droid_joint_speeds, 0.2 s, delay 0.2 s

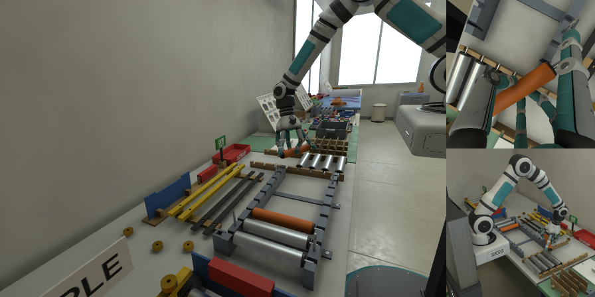R joints 8 36 109 15 51 8, 505 -12 99, -22 24 -95, 85 -43 -30, 30, tips 0 -23 145, 100 -33 140, 13 20 145, -13 20 146, -100 -32 140. Torso joints 717. Base. Camera 294 873 421, 50 -81 -31, -86 -50 -8

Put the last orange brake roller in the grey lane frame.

[-0.13, -0.25, 0.39, 0.66, -0.23, 0.52, 0.90, 0.000, 0.000, 0.000, 0.000, 0.000, 0.000, 0.000, 0.000, 0.000, 0.000, 0.000, 0.000, 0.000, 0.000, 0.000, 0.000, 0.000, 0.000, 0.00]
